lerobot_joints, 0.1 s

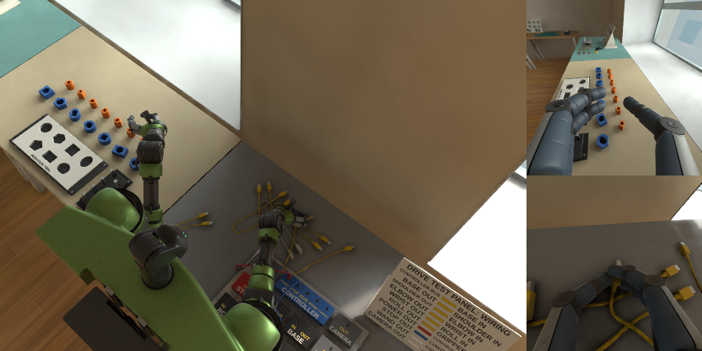R joints -31 24 57 -23 -34 129, 699 0 12, 66 -48 -57, -36 -87 33, 0, tips 0 -10 143, 12 0 144, -12 12 146. L joints 39 7 126 1 -62 100, 466 639 341, 15 92 -35, 98 -19 -8, 24, tips 0 21 145, 12 -19 146, -12 -20 147. Torso joints 671. Base. Camera -120 -361 1762, 42 30 -86, 64 -77 4
{"right_j1.pos": -30.9, "right_j2.pos": 23.9, "right_j3.pos": 56.7, "right_j4.pos": -22.6, "right_j5.pos": -34.1, "right_j6.pos": 128.7, "right_grip.pos": 0, "right_thumb_x.pos": 0.0, "right_thumb_y.pos": -10.3, "right_thumb_z.pos": 143.4, "right_index_x.pos": 11.5, "right_index_y.pos": 0.3, "right_index_z.pos": 143.7, "right_middle_x.pos": -11.5, "right_middle_y.pos": 12.3, "right_middle_z.pos": 146.2, "left_j1.pos": 38.7, "left_j2.pos": 7.2, "left_j3.pos": 126.5, "left_j4.pos": 0.7, "left_j5.pos": -62.2, "left_j6.pos": 99.8, "left_grip.pos": 19, "left_thumb_x.pos": 0.0, "left_thumb_y.pos": 21.4, "left_thumb_z.pos": 145.2, "left_index_x.pos": 11.5, "left_index_y.pos": -19.4, "left_index_z.pos": 146.2, "left_middle_x.pos": -11.5, "left_middle_y.pos": -20.3, "left_middle_z.pos": 146.9, "t1.pos": 670.6, "forward.pos": 0.0, "left.pos": 0.0, "turn_left.pos": 0.0}

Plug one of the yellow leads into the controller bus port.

{"right_j1.pos": -30.9, "right_j2.pos": 23.9, "right_j3.pos": 56.7, "right_j4.pos": -22.5, "right_j5.pos": -34.1, "right_j6.pos": 128.6, "right_grip.pos": 0, "right_thumb_x.pos": 0.0, "right_thumb_y.pos": -4.4, "right_thumb_z.pos": 141.1, "right_index_x.pos": 11.5, "right_index_y.pos": -0.6, "right_index_z.pos": 142.5, "right_middle_x.pos": -11.5, "right_middle_y.pos": 3.0, "right_middle_z.pos": 142.4, "left_j1.pos": 38.7, "left_j2.pos": 7.2, "left_j3.pos": 126.5, "left_j4.pos": 0.7, "left_j5.pos": -62.2, "left_j6.pos": 99.8, "left_grip.pos": 19, "left_thumb_x.pos": 0.0, "left_thumb_y.pos": 21.4, "left_thumb_z.pos": 145.2, "left_index_x.pos": 11.5, "left_index_y.pos": -19.4, "left_index_z.pos": 146.2, "left_middle_x.pos": -11.5, "left_middle_y.pos": -20.3, "left_middle_z.pos": 146.9, "t1.pos": 670.6, "forward.pos": 0.0, "left.pos": 0.0, "turn_left.pos": 0.0}
